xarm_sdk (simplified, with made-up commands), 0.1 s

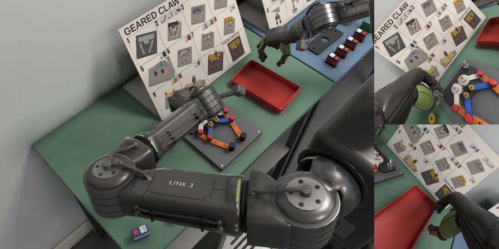R 420 -283 76, -1 0 -100, 96 26 0, 36, tips 15 21 124, 23 72 126, 7 72 125, -10 40 66, -21 39 60. L 448 57 71, 3 2 -100, -94 34 -2, 6, tips 15 -35 125, 23 -53 125, 6 -58 126, -10 -43 56, -22 -42 51. Base. Camera 16 492 915, 40 -40 -82, -70 -71 0
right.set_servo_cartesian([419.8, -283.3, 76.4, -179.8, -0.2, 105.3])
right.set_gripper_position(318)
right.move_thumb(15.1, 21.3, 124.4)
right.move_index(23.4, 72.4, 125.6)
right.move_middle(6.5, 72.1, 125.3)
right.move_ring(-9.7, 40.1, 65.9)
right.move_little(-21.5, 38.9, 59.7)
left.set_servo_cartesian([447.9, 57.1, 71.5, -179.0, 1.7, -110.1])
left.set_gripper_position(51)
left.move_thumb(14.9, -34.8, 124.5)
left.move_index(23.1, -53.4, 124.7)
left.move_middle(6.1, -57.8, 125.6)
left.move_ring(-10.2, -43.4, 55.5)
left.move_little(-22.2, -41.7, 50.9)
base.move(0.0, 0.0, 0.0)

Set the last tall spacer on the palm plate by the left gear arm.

right.set_servo_cartesian([419.9, -283.5, 76.3, -179.8, -0.1, 105.3])
right.set_gripper_position(319)
right.move_thumb(15.2, 21.2, 124.4)
right.move_ring(-9.7, 40.0, 65.6)
right.move_little(-21.3, 38.9, 59.7)
left.set_servo_cartesian([447.3, 57.7, 64.5, -178.9, 1.7, -110.1])
left.set_gripper_position(0)
left.move_thumb(13.8, -46.1, 121.2)
left.move_index(22.5, -50.9, 123.8)
left.move_middle(5.7, -47.9, 120.8)
left.move_ring(-10.3, -43.6, 55.3)
left.move_little(-21.6, -41.3, 50.9)
base.move(-0.1, -0.2, 0.0)
